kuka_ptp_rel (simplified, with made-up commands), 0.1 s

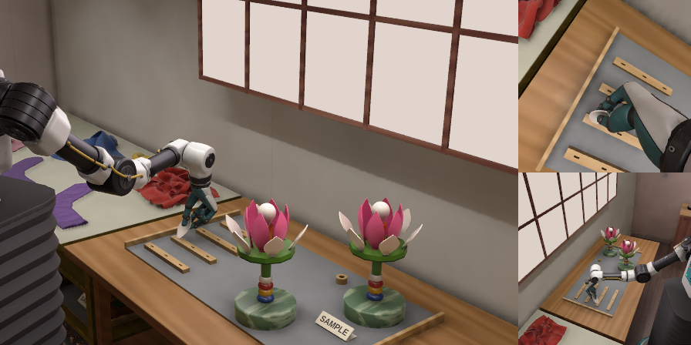R joints 45 1 46 7 -81 30, 586 -200 62, -37 40 -84, 78 -35 -52, 0, tips 15 38 125, 24 51 126, 6 53 125, -10 40 62, -21 39 56. Torso joints 430. Base. Camera -1087 -1291 915, 84 43 -33, 46 -89 1

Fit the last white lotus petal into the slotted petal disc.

PTP_REL {A1 -0.04, A2 0.04, A3 0.21, A4 0.03, A5 -0.17, A6 0.00}
